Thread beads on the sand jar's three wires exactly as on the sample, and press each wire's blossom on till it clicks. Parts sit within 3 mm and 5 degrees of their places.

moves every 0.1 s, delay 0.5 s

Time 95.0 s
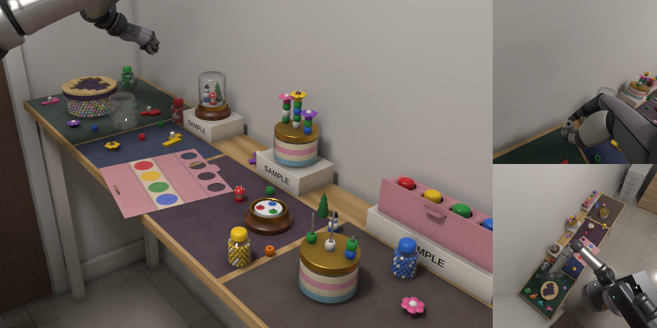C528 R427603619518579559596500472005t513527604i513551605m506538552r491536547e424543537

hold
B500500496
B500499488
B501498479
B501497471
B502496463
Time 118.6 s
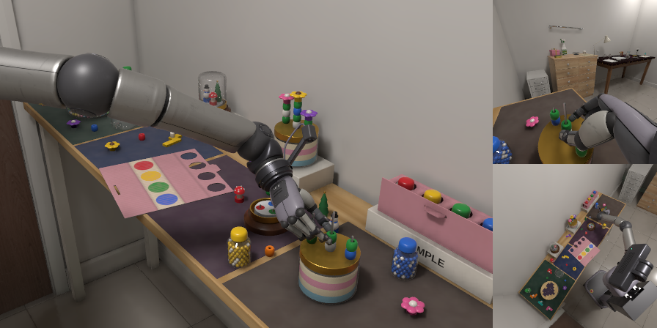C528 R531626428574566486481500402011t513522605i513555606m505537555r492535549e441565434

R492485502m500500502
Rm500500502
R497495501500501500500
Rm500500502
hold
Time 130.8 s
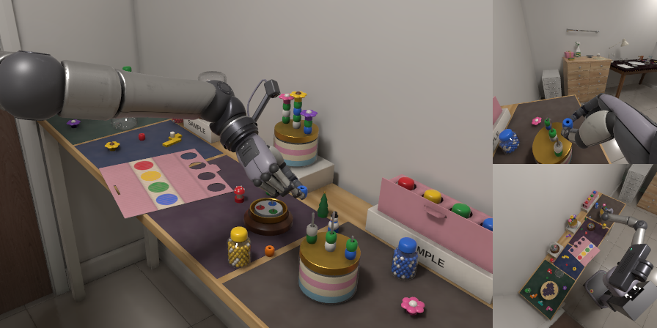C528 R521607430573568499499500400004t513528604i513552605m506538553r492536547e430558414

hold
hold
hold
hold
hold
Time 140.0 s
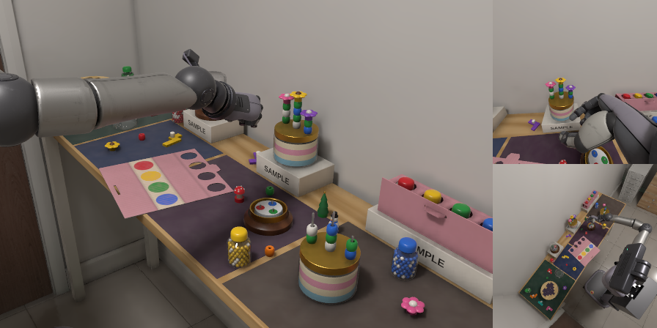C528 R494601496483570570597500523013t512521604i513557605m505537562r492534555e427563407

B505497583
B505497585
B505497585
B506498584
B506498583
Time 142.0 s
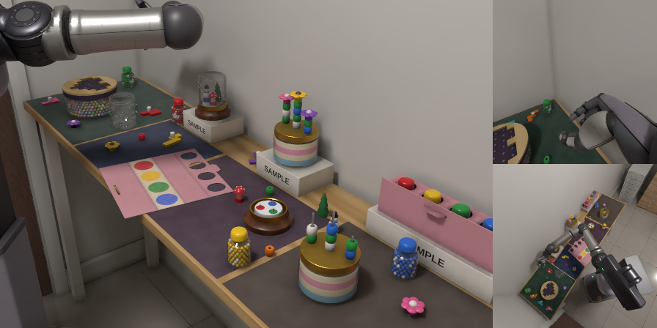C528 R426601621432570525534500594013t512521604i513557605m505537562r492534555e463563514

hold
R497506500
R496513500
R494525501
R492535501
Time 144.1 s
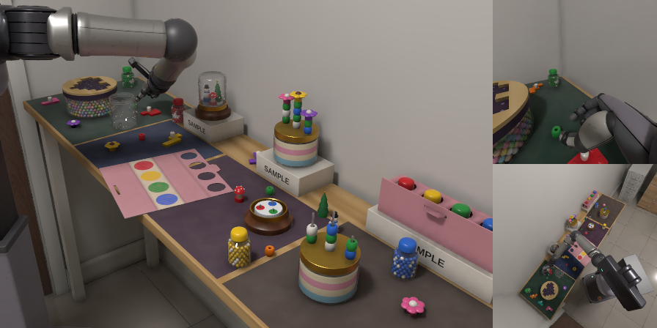C528 R416642624432569523532500595013t512521604i513557605m505537562r492534555e458575531

hold
R493502501e497490510
R491504502500501500500e496483517
R489505503e493480524
R489507504e492484523
R488510504e491491521
R488511504e491495519
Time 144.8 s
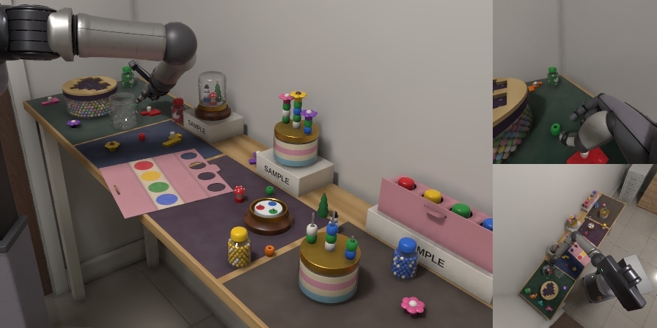C528 R417644624432570523533500595013t512521604i513557605m505537562r492534555e458576531

R489510503
R492507502
R495504501t500501500i499499500
R497502500t500505500i500495500
R498502500
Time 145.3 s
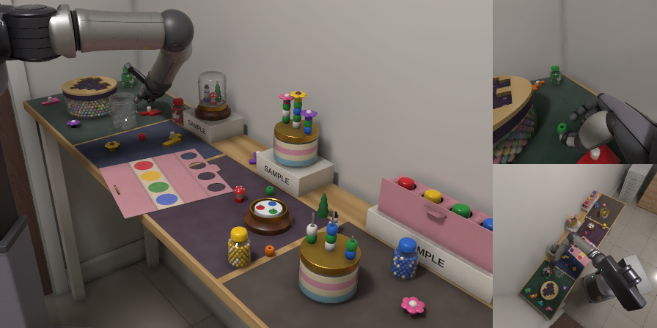C528 R412646626432569524533500594013t512521604i513557605m505537562r492534555e455570540

Rt500504500i500495500
Rt500504500i500495500
Rt500501500i500498500
Rt500506499i501494498
Rt501511497i502489496m500500497r500500497
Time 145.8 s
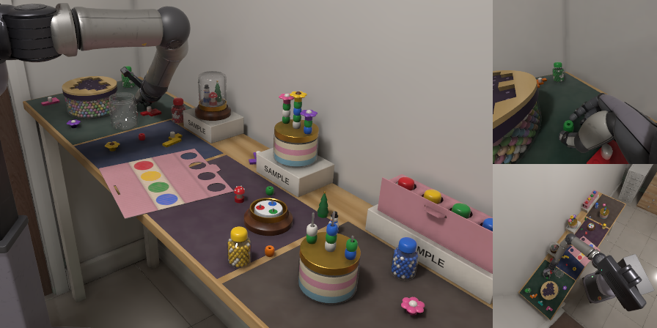C528 R410649626432570524533500594012t512522604i512556605m505537562r492534555e454570542

Rt501514495i502487495
hold
Rt501515495i502486495m500500497r500500498
Rr500500498
R499495500t501514496m500500497r500500498
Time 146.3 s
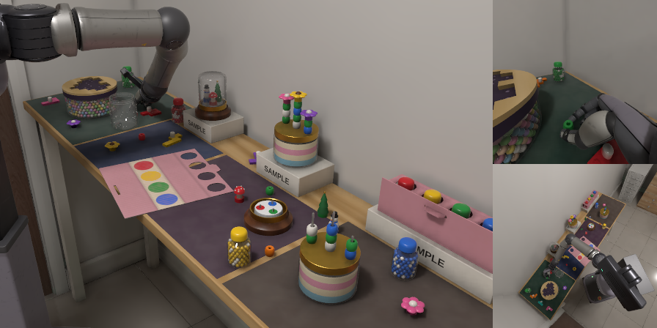C528 R410650626432569524533500594006t513525605i513552606m505537562r492534555e453571543

R499488500
R499477500m500500498r500500498
R498466499
R498454499m500500498r500501498
R499443499e501454492
R500435499e500448487
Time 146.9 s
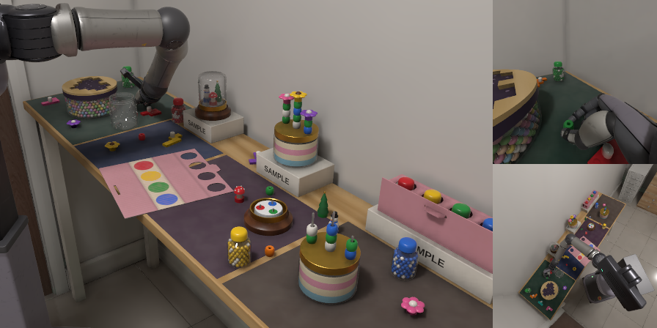C528 R410650626432570524533500594005t513526604i513551605m506537557r492534551e453571543

R501430499m500500498r500501499e498447484
R501427499e497449479
R501425499
R501425498
R501426498
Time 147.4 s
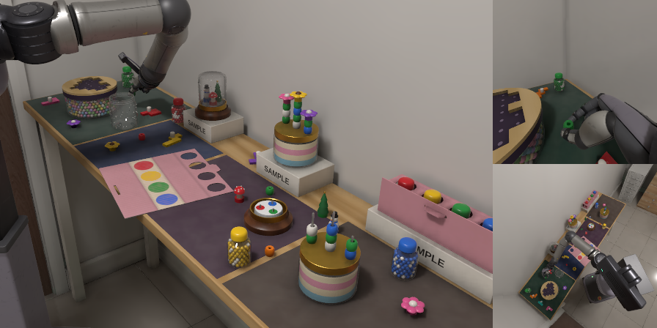C528 R410637626432570524533500594005t513526604i513550605m506537554r492535548e454560541

R501432499
R500439499
R500450499
R500461499
R500474499
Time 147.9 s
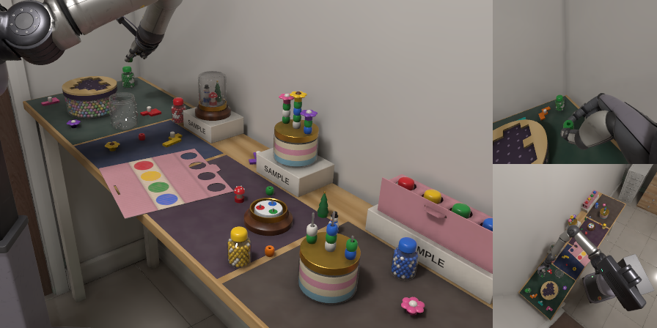C528 R411607626432570524534500594005t513526604i513550605m506537552r492536547e453538532

R499485500
hold
hold
hold
hold
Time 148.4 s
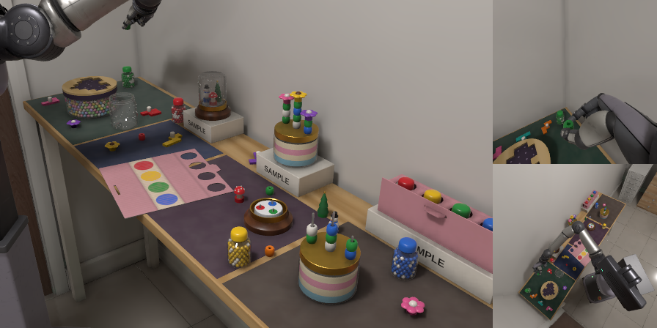C528 R411586626432570524534500594005t513526604i513550605m506537552r492536547e452532525

B500500499
B499498495
B497495487
B496491477
R501499498 B494488468
B492486460
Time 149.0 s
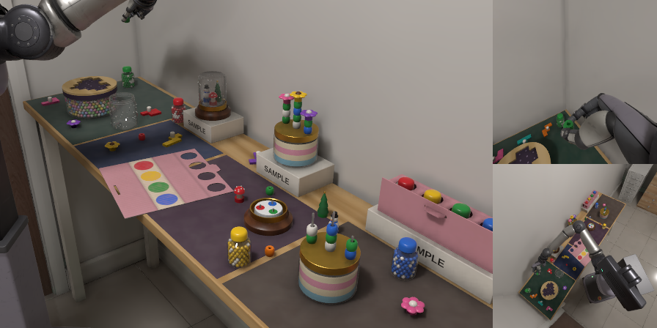C528 R411583626432570524533500594005t513526604i513550605m506537552r492536547e452531524

B490483452
B489480445
B488478438
B487476432
B485475427
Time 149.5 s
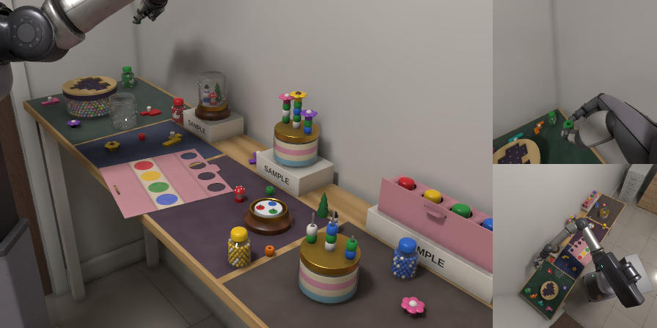C528 R425584619434570529541500591005t513526604i513550605m506537552r492536547e460532512

B484473423
B483472420
B483471417
B483470416
B483470415
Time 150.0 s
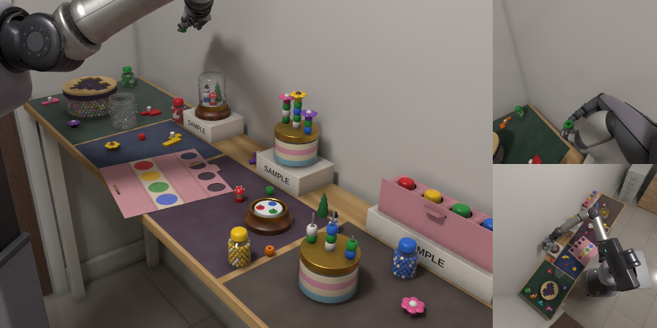C528 R459584597441570541557500582005t513526604i513550605m506537552r492536547e471532488

B482470415
B482471417
B483472419
B484473422
B485474426
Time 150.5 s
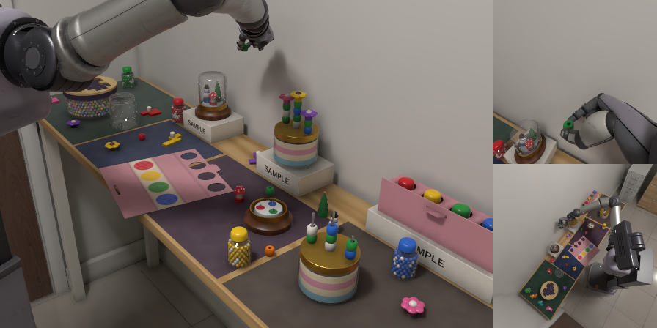C528 R499584551456570557579500561005t513526604i513550605m506537552r492536547e479532443

B487476432
B488478438
B489480444
B490482451
B492485458
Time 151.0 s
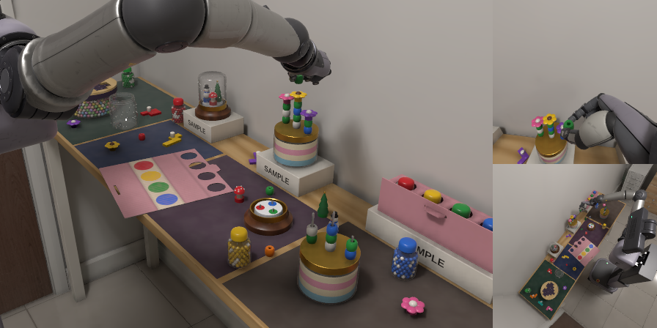C528 R525583494475570567594500535005t513526604i513550605m506537552r492536547e473532398

B494488467
B495491476
B497495484
hold
hold
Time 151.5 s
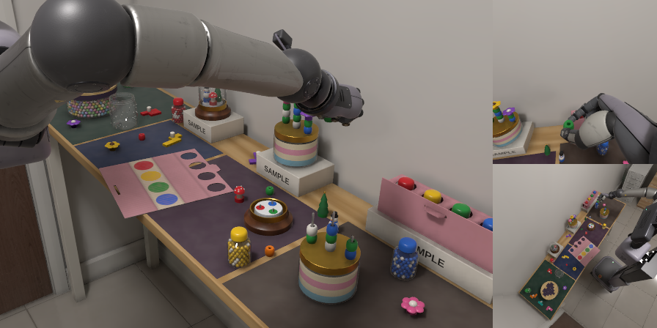C528 R532583446491570571599500512005t513526604i513550605m506537552r492536547e459532362

hold
hold
hold
hold
hold
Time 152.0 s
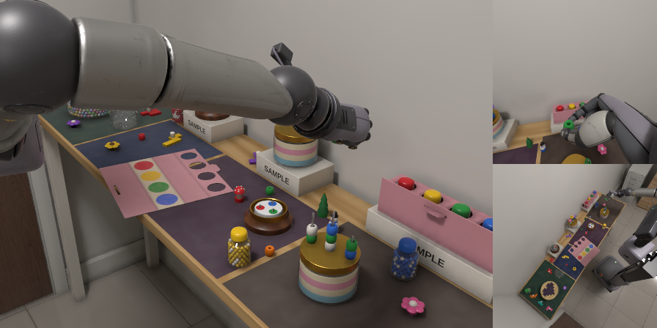C528 R532583432496570572600500505005t513526604i513550605m506537552r492536547e455531356

hold
hold
Re500509494
Re501516490
Re501523487
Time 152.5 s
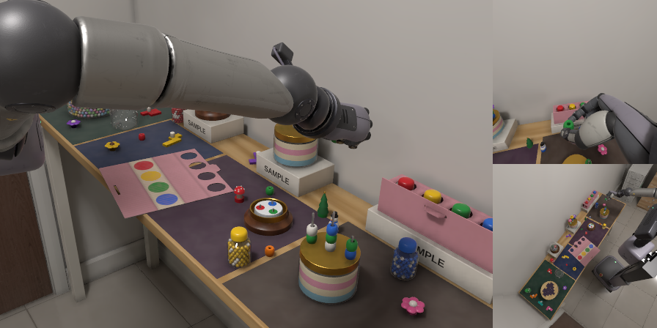C528 R533583433496570572600500506005t513526604i513550605m506537552r492536547e455532356

Re502528486
Re502531486
Re502532487
Re502531489
Re503532491
R500498500t502515495i502487496e501527492
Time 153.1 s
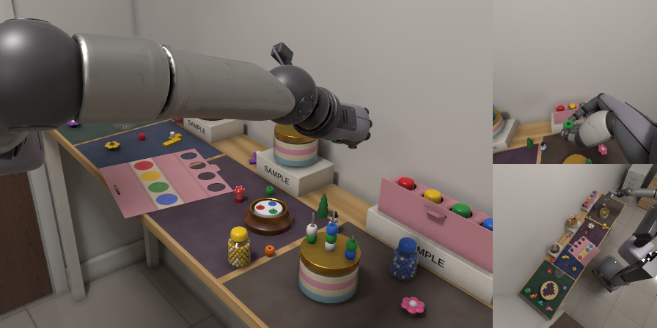C528 R532584433496570572600500506005t513526604i513550605m506537552r492536547e455537353

R500492500e502522495
R499486499500501500500e499512496
R494485499500505500500
R487490498500510500500
R480498497500516500500
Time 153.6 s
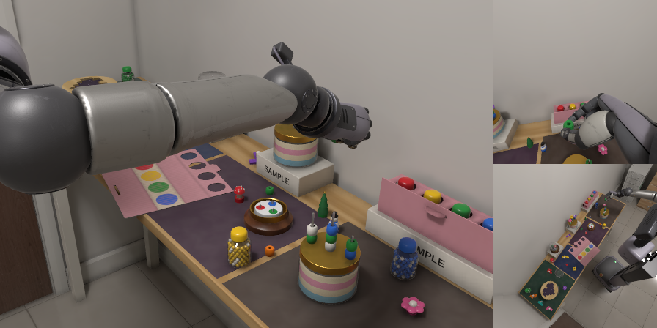C528 R532583433496570572600500506005t513526604i513551605m506537552r492536547e456549349

R475506496500521500500
R475513496500525500500
R477517496500526499500
R482519498500527499500
R486520499501527499500
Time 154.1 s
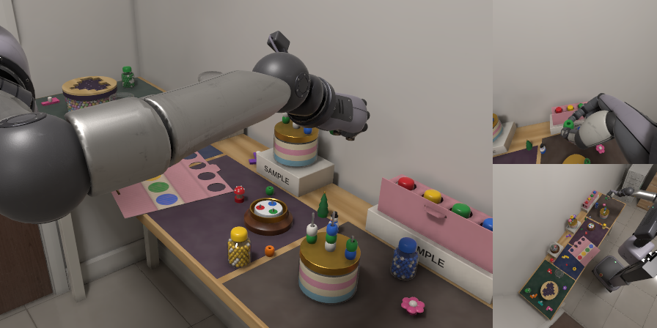C528 R530580432501570572600501498004t513527604i513551606m506537552r492536547e454553346

R489522500501527499500
R491523501501526499500
R493524502500526499500
R495525502500526499500
R496527503500526499500
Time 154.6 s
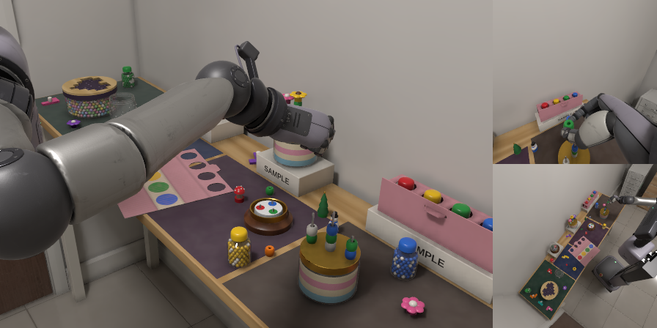C528 R522587430525570567594501465004t513527604i513551606m506537552r492536547e452558344

R496528503500526500500
R497530503500526500500
R497532502500525500500
R497532502500519499500
R498529502500513499500
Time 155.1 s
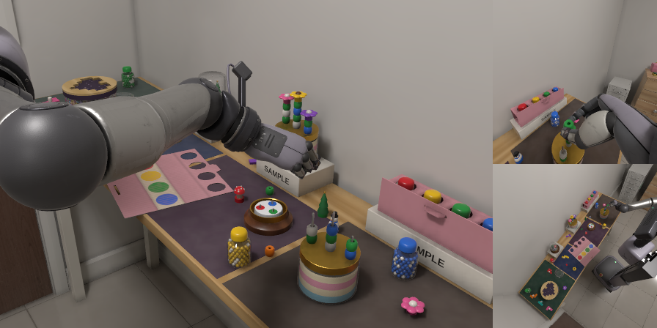C528 R521595429545570556578500437004t513527604i513551606m506537552r492536547e458551349

R498523502
R499516501
hold
hold
R499501501t501514496i503486495
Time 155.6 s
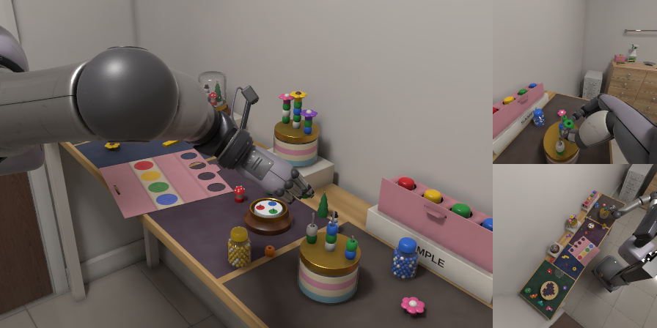C528 R520609429561570538553500415004t513527604i513551606m506537552r492536547e473544368

hold
hold
hold
hold
R504501503
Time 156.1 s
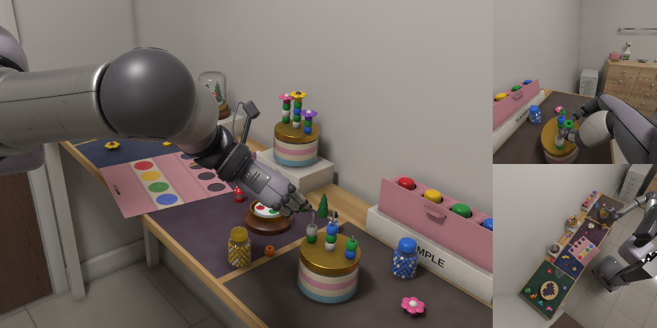C528 R520613429562569537551500414004t513527604i513551606m506537552r492536547e475546371

R510503506
R513504508
R512504508
R508504506
R504504503
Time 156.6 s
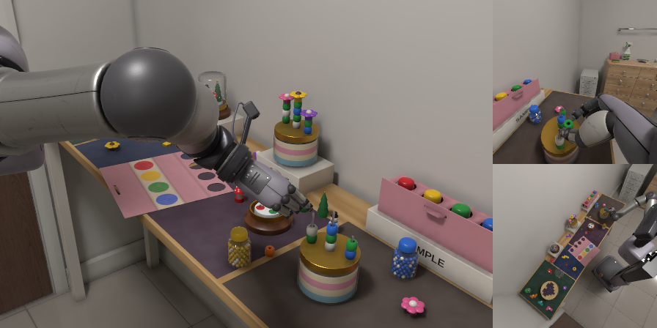C528 R520613430562569537551500414004t513527604i515551606m506537552r492536547e475546371

R501505502
R500507501
R499510501
R499512501t503514495
R500514501
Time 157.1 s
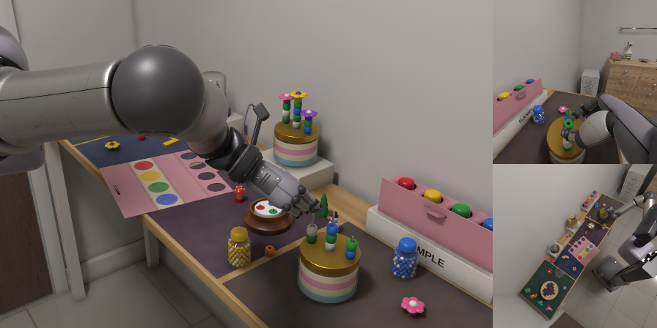C528 R525615432562570537551500414004t513527604i515551606m506537552r492536547e477546375

R500514500
R499510500
R499506501t501511497i500489496
R500504501t500504499i500496499
Rt500499500i501501500
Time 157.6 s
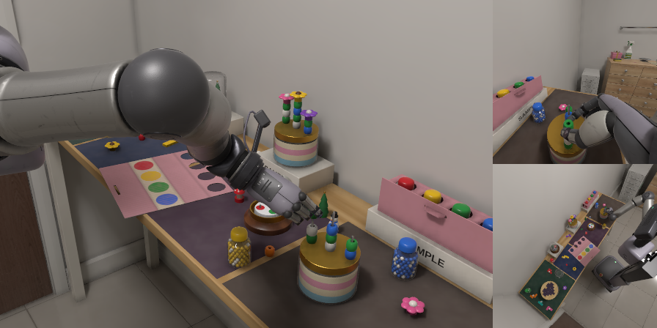C528 R525618432562570537551500414004t513527604i515551606m506537552r492536547e478547376

R499501501t500498500i501502500
Rt500497500i500503500
R498499500t500496500i500504500
R497497499i499505500m500499504r500499504
R493493497i499503500m500499507
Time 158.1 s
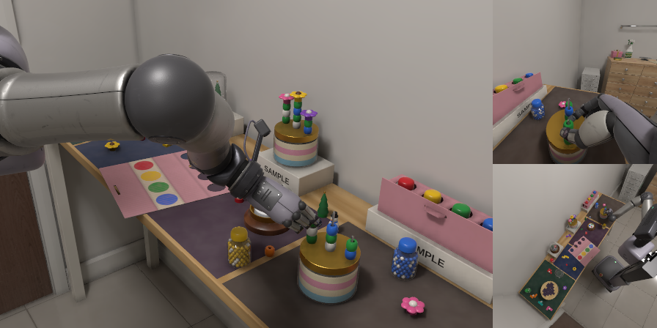C528 R525622432562570537551500414006t513526605i514552606m506537552r492536547e479549378

R490489495m500499507r500499505
R487486494i499500500m500500505r500499504
R487485493t499500500m499500504r500499504
R488486494
R490490496
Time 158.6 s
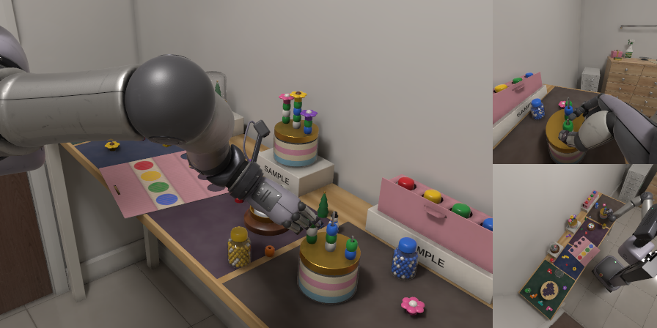C528 R524621432562569537551500414013t513521605i514557606m506536556r492535550e479549377

R494493498
hold
hold
hold
hold
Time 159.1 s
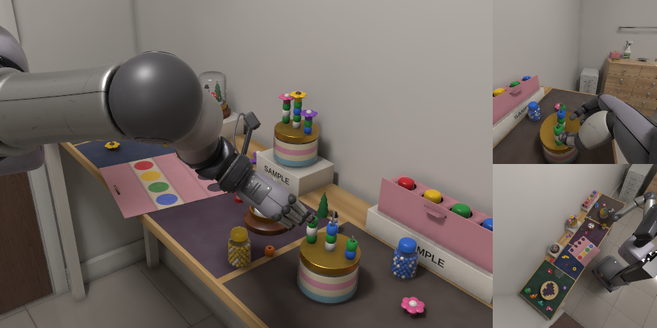C528 R520617429562569537551500414013t512521605i513558606m505536562r492534555e476547373

R499495501
R499491501
R499486501
R499485501
R499487501
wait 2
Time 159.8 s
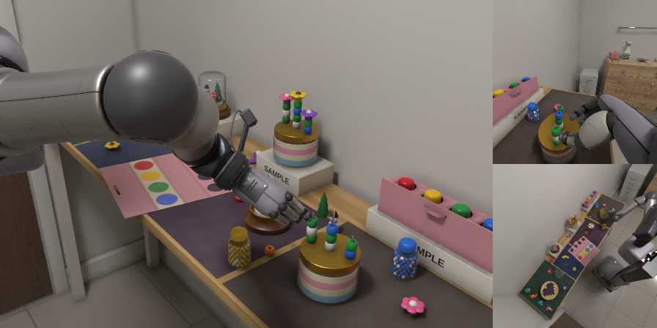C528 R519615429562569537551500414013t512521605i513558606m505536562r492534555e475546371

hold
hold
hold
B500502504
B501505512
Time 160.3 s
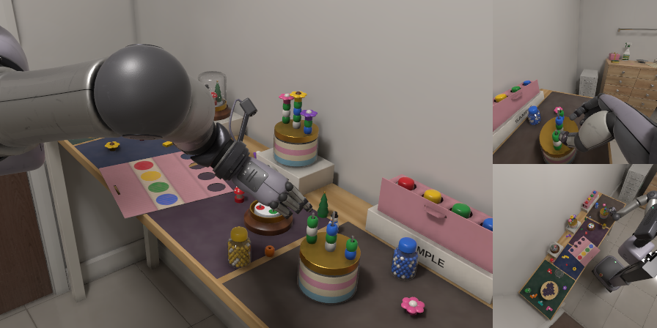C528 R519611429562569537551500414013t512521605i513558606m505536562r492534555e474544370

B501509521
B501513530
B501517538
B502520546
B502523553
B502526559
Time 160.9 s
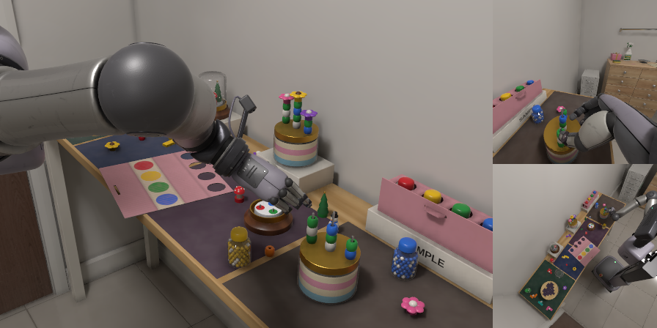C528 R519611432561569538553500415013t512521605i513558606m505536562r492534555e475544372

B502529565
B502531571
B501533576
B501534580
B502535582
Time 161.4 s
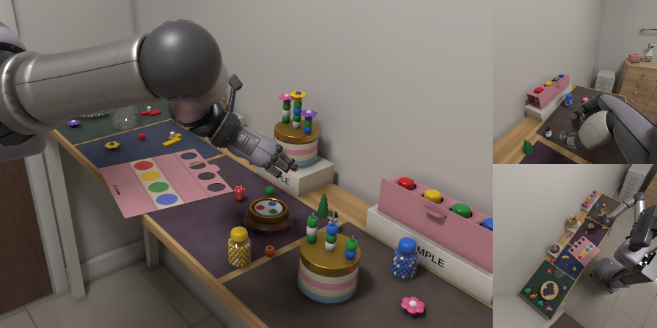C528 R513611468553570549568500426013t512521605i513558606m505536562r492534555e481544402

B502536584
B502537585
B501537585
B501537584
B501536582
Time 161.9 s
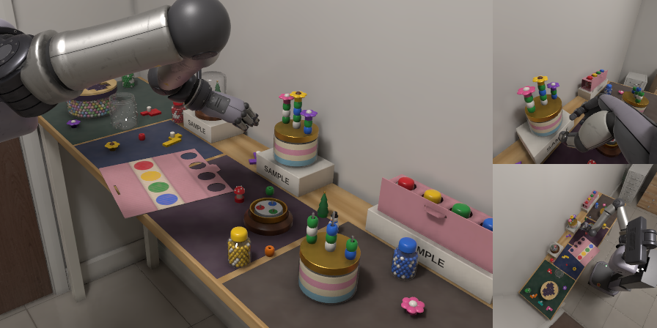C528 R495611514539570560584500446013t512521605i513558606m505536562r492534555e480544436

B502534580
B502533576
B502531571
B502529566
B502526561
